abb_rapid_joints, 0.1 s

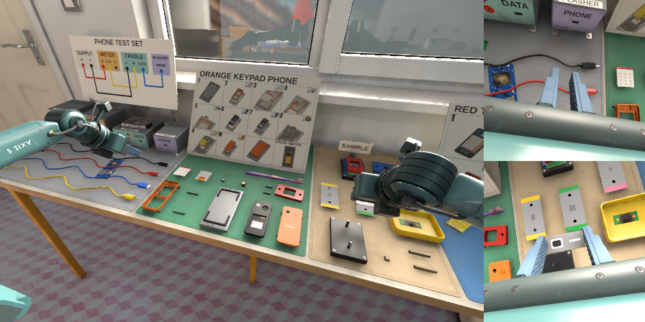R joints 73 40 -75 110 -137 83 67, 553 -143 807, 63 0 -78, 0 -100 0, 53. L joints 64 75 -65 78 -90 47 -9, 577 521 796, 66 -9 -75, -13 -99 0, 17. Torso joints 224. Base. Head 17 35. Camera 113 26 1169, 79 24 -57, 29 -96 0
T_ROB_R: MoveAbsJ [72.7,39.5,-74.5,109.9,-136.8,82.9,67.3], vmax, fine, tool0;
T_ROB_R: g_MoveTo 53.2;
T_ROB_L: MoveAbsJ [63.8,75.4,-65.3,77.7,-90.1,46.7,-8.7], vmax, fine, tool0;
T_ROB_L: g_MoveTo 16.9;
Set_torso [223.7];
Set_base [0.0,0.0,0.0];
Set_head [17.1,34.8];

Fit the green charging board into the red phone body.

T_ROB_R: MoveAbsJ [72.7,39.6,-74.5,109.9,-136.8,82.8,67.3], vmax, fine, tool0;
T_ROB_R: g_MoveTo 43.5;
T_ROB_L: MoveAbsJ [63.8,75.4,-65.3,77.8,-90.2,46.7,-8.6], vmax, fine, tool0;
Set_base [1.8,28.2,0.0];
Set_head [17.0,34.8];
